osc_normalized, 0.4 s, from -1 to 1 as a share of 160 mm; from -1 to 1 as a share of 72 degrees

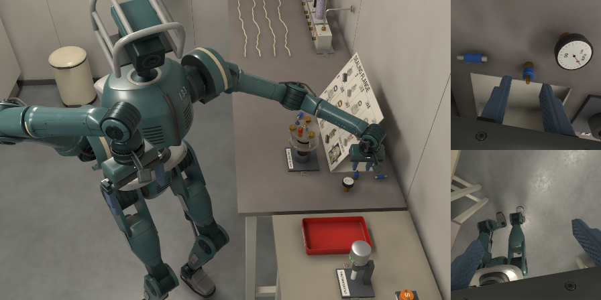R 388 -278 543, 0 0 -100, 0 -100 0, 110. L 467 564 81, -18 19 -97, -72 -69 0, 36. Base. Camera 1047 -600 1337, -54 48 -69, 68 73 -3

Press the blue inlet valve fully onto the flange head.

[0.000, 0.000, 0.000, 0.000, 0.000, 0.000, -1.00, -0.031, -0.001, -0.078, 0.003, -0.002, 0.000, 0.35, 0.000, 0.000, 0.000]
